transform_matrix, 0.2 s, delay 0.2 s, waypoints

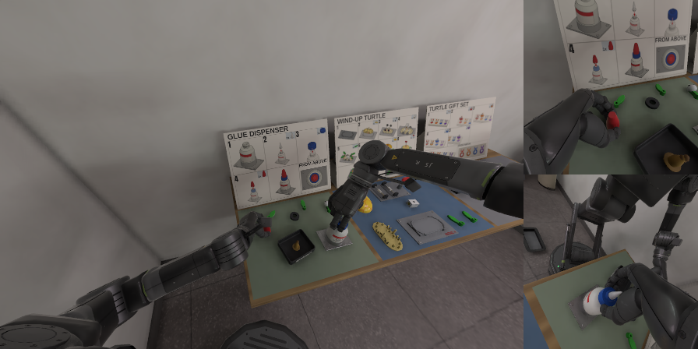R 455 -154 98, 0 -1 -100, -82 57 0, 30, tips 15 24 124, 24 69 125, 6 69 125, -10 42 56, -22 42 51. L 424 81 26, 30 -51 -81, -86 -51 0, 20, tips 16 -30 124, 23 -64 125, 6 -65 125, -10 -40 61, -21 -39 55. Base. Camera 107 18 580, 72 17 -68, 22 -98 -1
right matrix: -0.571 -0.821 -0.003 0.455 -0.821 0.571 -0.009 -0.154 0.009 -0.003 -1.000 0.098; gripper: 0.030; thumb: 0.015 0.024 0.124; index: 0.024 0.069 0.125; middle: 0.006 0.069 0.125; ring: -0.010 0.042 0.056; little: -0.022 0.042 0.051
left matrix: 0.411 -0.862 0.296 0.424 -0.699 -0.507 -0.505 0.081 0.586 0.001 -0.811 0.026; gripper: 0.020; thumb: 0.016 -0.030 0.124; index: 0.023 -0.064 0.125; middle: 0.006 -0.065 0.125; ring: -0.010 -0.040 0.061; little: -0.021 -0.039 0.055
base: 0.000 0.000 0.000

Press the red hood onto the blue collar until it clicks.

right matrix: -0.982 -0.191 -0.004 0.455 -0.191 0.982 0.001 -0.153 0.003 0.002 -1.000 0.098; gripper: 0.016; thumb: 0.018 0.051 0.116; index: 0.022 0.056 0.122; middle: 0.005 0.055 0.120; ring: -0.011 0.043 0.056; little: -0.021 0.041 0.051
left matrix: 0.410 -0.863 0.296 0.425 -0.699 -0.506 -0.506 0.081 0.586 0.001 -0.810 0.074; gripper: 0.005; thumb: 0.016 -0.047 0.119; index: 0.022 -0.055 0.122; middle: 0.006 -0.054 0.122; ring: -0.010 -0.041 0.058; little: -0.021 -0.040 0.052
base: 0.000 0.000 0.001
